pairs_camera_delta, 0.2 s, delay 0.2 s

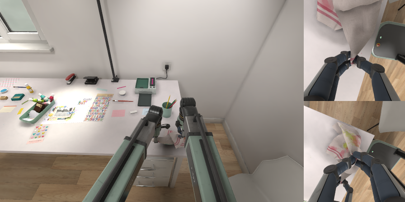R 169 195 835, 0 74 67, 38 62 -69, 0, tips 0 -5 146, 12 5 147, -12 5 147. L 21 237 878, 1 74 67, 8 67 -74, 0, tips 0 3 145, 12 -4 146, -12 -3 147. Camera 1574, 0 -74 -67

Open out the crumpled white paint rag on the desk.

R: position x=-102 y=-23 z=+1 rotation rx=+0.0 ry=-3.9 rz=-3.0 thumb thumb_x=+0 thumb_y=+35 thumb_z=-25 index index_x=+0 index_y=-28 index_z=-17 middle middle_x=+0 middle_y=-29 middle_z=-18 | L: position x=-109 y=-12 z=+15 rotation rx=+0.0 ry=+2.9 rz=+2.9 grip=+1 thumb thumb_x=+0 thumb_y=-32 thumb_z=-23 index index_x=+0 index_y=+27 index_z=-16 middle middle_x=+0 middle_y=+27 middle_z=-17
